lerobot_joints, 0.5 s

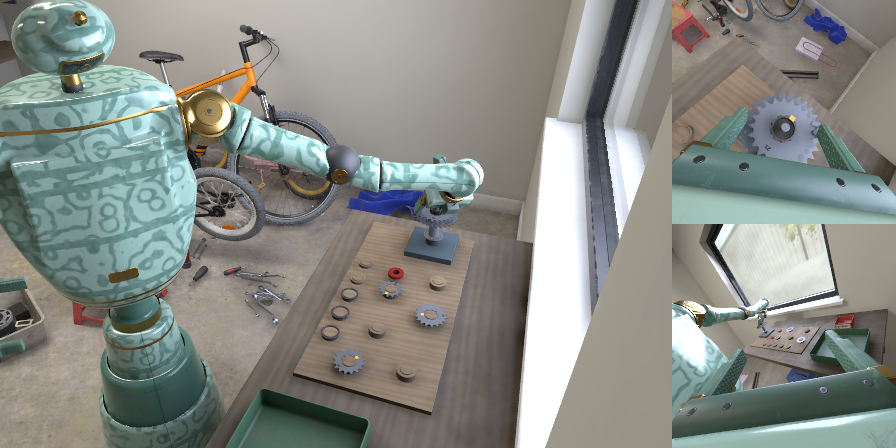R joints 22 48 -13 114 -73 73 -70, 401 -153 352, 7 99 -7, 98 -9 -19, 110. L joints 39 55 39 27 13 -121 -40, 154 796 143, -60 14 -78, 26 97 -3, 97. Torso joints 438. Base. Camera 1153 25 919, -75 35 -56, 43 90 0
{"right_j1.pos": 22.4, "right_j2.pos": 48.0, "right_j3.pos": -13.3, "right_j4.pos": 113.8, "right_j5.pos": -73.0, "right_j6.pos": 72.9, "right_j7.pos": -69.7, "right_grip.pos": 100, "left_j1.pos": 39.1, "left_j2.pos": 55.1, "left_j3.pos": 38.6, "left_j4.pos": 27.2, "left_j5.pos": 12.9, "left_j6.pos": -121.1, "left_j7.pos": -39.6, "left_grip.pos": 88, "t1.pos": 437.6, "forward.pos": 0.0, "left.pos": 0.0, "turn_left.pos": 0.0}

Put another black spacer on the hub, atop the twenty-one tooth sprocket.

{"right_j1.pos": 22.4, "right_j2.pos": 48.0, "right_j3.pos": -13.3, "right_j4.pos": 113.8, "right_j5.pos": -72.9, "right_j6.pos": 73.0, "right_j7.pos": -69.8, "right_grip.pos": 100, "left_j1.pos": 36.4, "left_j2.pos": 46.4, "left_j3.pos": 45.3, "left_j4.pos": 47.3, "left_j5.pos": 14.7, "left_j6.pos": -136.6, "left_j7.pos": -38.8, "left_grip.pos": 52, "t1.pos": 437.6, "forward.pos": 0.1, "left.pos": 0.0, "turn_left.pos": 0.0}
